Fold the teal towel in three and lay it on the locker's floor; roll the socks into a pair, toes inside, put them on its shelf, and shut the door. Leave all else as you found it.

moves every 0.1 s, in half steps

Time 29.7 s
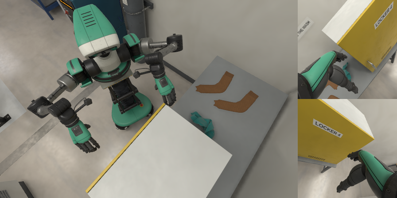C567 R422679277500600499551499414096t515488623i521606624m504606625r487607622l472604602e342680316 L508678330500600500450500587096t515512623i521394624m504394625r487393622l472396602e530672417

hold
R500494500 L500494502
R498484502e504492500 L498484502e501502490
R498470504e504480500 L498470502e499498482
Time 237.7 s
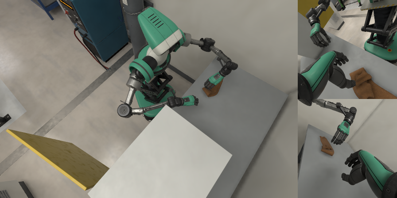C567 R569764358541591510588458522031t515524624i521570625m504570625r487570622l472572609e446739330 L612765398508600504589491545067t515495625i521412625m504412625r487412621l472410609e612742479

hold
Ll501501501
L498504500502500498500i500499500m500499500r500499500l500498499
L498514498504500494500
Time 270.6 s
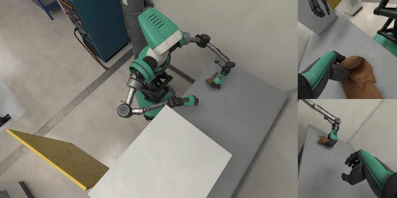C567 R569764358541591510588458522031t515524624i521570625m504570625r487570622l472572609e446739330 L630792412501600501565499576002t518457621i523438626m504440625r488446622l472446609e607750499

L510488505470498526500e491506517
L511490507470498526500i496529487
L513492509470498524500m501514493
L513494509470500524500r500502499
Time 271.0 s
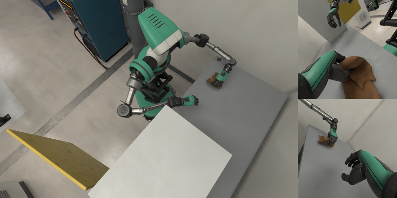C567 R569764358541591510588458522031t515524624i521570625m504570625r487570622l472572609e446739330 L631790412483596480562526574002t518456621i523437627m504440626r488446622l472446609e606752502

L513494509468500527500m501515493
L513496509468500527500
L513500511470500526500
L513502511470500524500
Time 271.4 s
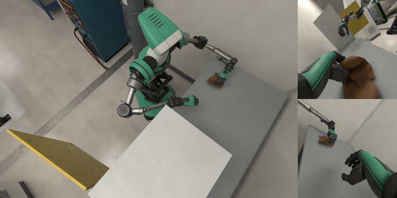C567 R569764358541591510588458522031t515524624i521570625m504570625r487570622l472572609e446739330 L633788413468587462556550566002t518455621i523437627m505440626r487447622l472446609e604757500

L515506511470500524500
L515508511472500524500
L513510509474500524500
L509508507479500518500
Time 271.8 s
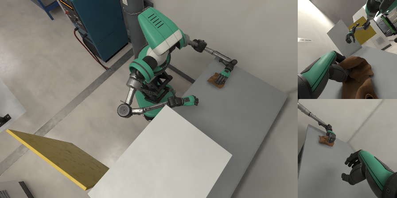C567 R569764358541591510588458522031t515524624i521570625m504570625r487570622l472572609e446739330 L636789415454570445545571554002t518455621i523437627m505440626r487447622l472446609e603762494

L504506506487500511500
L502502502494500504500
L500500502498500502500
L500498500
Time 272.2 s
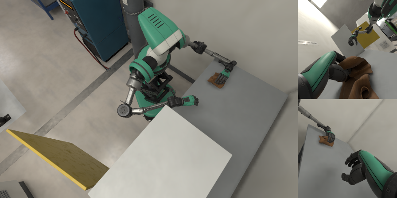C567 R569764358541591510588458522031t515524624i521570625m504570625r487570622l472572609e446739330 L637790416450562440540579547001t518455621i523437627m505440626r487447622l472446609e603763491

hold
hold
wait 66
Lt503469481i497530487m500515493
Lt500480490i497522491m500511495r500499500l500498500
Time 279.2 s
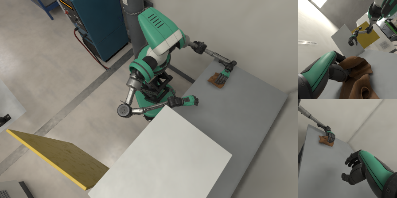C567 R569764358541591510588458522031t515524624i521570625m504570625r487570622l472572609e446739330 L637790416449562440540579548002t518455621i522436627m504440626r487447622l472446609e603763491

Lt498500500i499510497m500504498r500495500l500494500
Lt498511503i500504498m500500499r500493499l500493500
Lt497512503r500494499l500494500
Lt498509502i500502499
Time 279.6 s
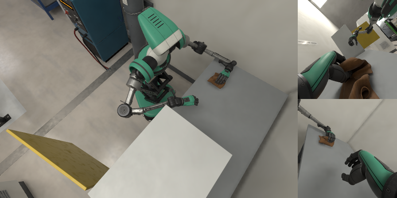C567 R569764358541591510588458522031t515524624i521570625m504570625r487570622l472572609e446739330 L637790416449562440540579547011t516465624i521439625m504440626r487440621l472439609e603763491

L502500502t498508501i500498500m500497500r500496500l501496500
Lt499509500i500495500m500495500r500495500l501494500
L504498504t500506500i500496500m500497500r500497500l500496500
L507494507502500498500t501506500i500493500m500493500r500493500l500493500
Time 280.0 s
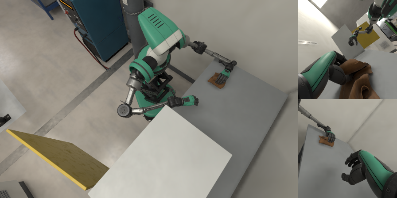C567 R569764358541591510588458522031t515524624i521570625m504570625r487570622l472572609e446739330 L637790416449562440540579547025t514475625i521435625m504436625r487435621l473433609e603762490

L513492513504500496500t501500500i500497500m500496500r500496500l500497500
L518486521507502493500t500504500i500492500m500492500r500492500l500492500
L522480528513502491500t500500499i500497500m500497500r500497500l500497500
L525472532519500484500t500506500i500493500m500493500r500493500l500493500
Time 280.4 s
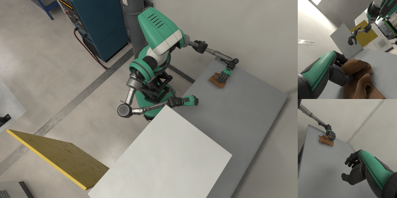C567 R569764358541591510588458522031t515524624i521570625m504570625r487570622l472572609e446739330 L640788419451566443543575550034t515478625i521429625m504429625r487428621l473427609e605759491

L524466530522500480500t500502500i500498500m500498500r500498500l500498500e515462535
L522458526526500478500t500506500i500494500m500494500r500494500l500494500e513458537
L516454519528500476500t500502500i500498500m500498500r500498500l500498500e511458533
L504452506530500476500t500506500i500494500m500494500r500494500l500494500
